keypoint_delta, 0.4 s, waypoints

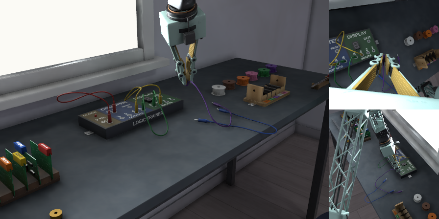R 70 336 1135, 9 91 40, 95 -20 25, 9. Camera 466, 0 37 93, 100 1 0

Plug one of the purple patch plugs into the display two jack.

R449487563529515403511520397
